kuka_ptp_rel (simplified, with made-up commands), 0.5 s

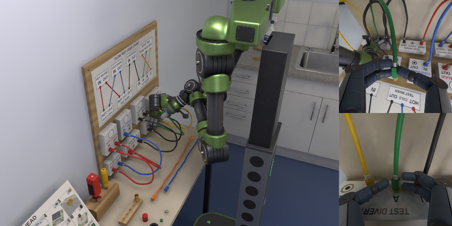R joints -19 10 73 -42 -87 -68, 539 -152 921, 17 -1 -98, -8 100 -2, 24, tips 0 -21 129, 12 20 130, -12 20 130. L joints -53 -17 134 -50 -107 -49, 383 38 1155, 62 -25 -74, 18 97 -17, 6, tips 0 10 126, 12 -13 132, -12 -13 132. Torso joints 841. Base. Camera -259 1354 2106, 36 -76 -54, -91 -42 -1

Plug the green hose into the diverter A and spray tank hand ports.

R: PTP_REL {A1 -0.46, A2 -7.48, A3 17.77, A4 1.46, A5 -6.95, A6 -4.24}
R: GRIP(23.8)
R: SET_thumb({thumb_x 0.0, thumb_y 3.6, thumb_z 0.0})
R: SET_index({index_x 0.0, index_y -2.0, index_z 0.1})
R: SET_middle({middle_x 0.0, middle_y -1.5, middle_z 0.0})
L: PTP_REL {A1 -6.05, A2 -1.45, A3 -0.66, A4 1.15, A5 -1.50, A6 5.22}
L: GRIP(0.0)
